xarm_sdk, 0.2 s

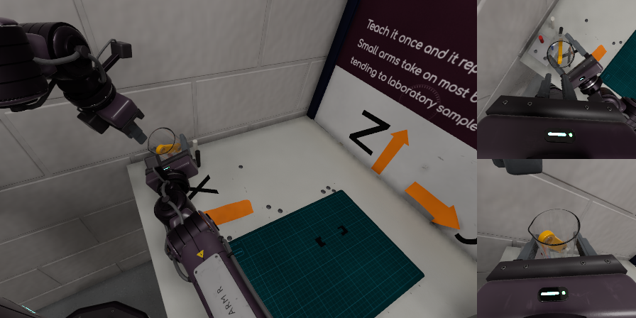R 530 -124 949, 84 54 -7, 52 -75 42, 70. L 451 -101 1042, 36 -9 -93, -24 -97 0, 21. Camera 149 -392 1378, 68 14 -72, 29 -95 9
right.set_servo_cartesian([530.4, -124.0, 948.9, 99.8, -65.0, 113.8])
right.set_gripper_position(543)
left.set_servo_cartesian([451.4, -100.8, 1041.7, -179.9, -21.7, -14.0])
left.set_gripper_position(161)

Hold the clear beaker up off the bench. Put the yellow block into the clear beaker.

right.set_servo_cartesian([561.9, -135.8, 944.6, 105.4, -66.8, 107.1])
right.set_gripper_position(474)
left.set_servo_cartesian([415.1, -76.4, 1066.9, -179.8, -21.5, -14.0])
